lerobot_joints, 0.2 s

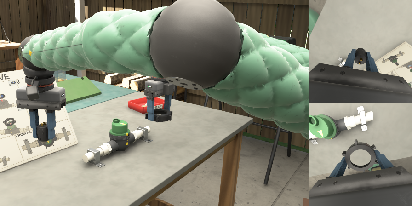R joints 103 9 -92 95 -77 88 -95, 682 205 133, 0 0 -100, 0 -100 0, 81. L joints -31 121 24 92 116 -79 136, 749 615 167, 0 0 -100, 85 52 0, 30. Torso joints 529. Camera 38 1082 511, 58 -76 -30, -79 -61 3
{"right_j1.pos": 103.4, "right_j2.pos": 9.4, "right_j3.pos": -92.5, "right_j4.pos": 95.2, "right_j5.pos": -77.3, "right_j6.pos": 88.4, "right_j7.pos": -94.8, "right_grip.pos": 74, "left_j1.pos": -31.4, "left_j2.pos": 121.2, "left_j3.pos": 24.4, "left_j4.pos": 91.7, "left_j5.pos": 116.0, "left_j6.pos": -78.9, "left_j7.pos": 135.5, "left_grip.pos": 27, "t1.pos": 529.4}

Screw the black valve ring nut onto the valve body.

{"right_j1.pos": 102.5, "right_j2.pos": 4.6, "right_j3.pos": -92.3, "right_j4.pos": 86.1, "right_j5.pos": -77.8, "right_j6.pos": 89.4, "right_j7.pos": -106.0, "right_grip.pos": 60, "left_j1.pos": -31.4, "left_j2.pos": 121.1, "left_j3.pos": 24.4, "left_j4.pos": 91.8, "left_j5.pos": 116.0, "left_j6.pos": -78.9, "left_j7.pos": 135.6, "left_grip.pos": 15, "t1.pos": 530.2}
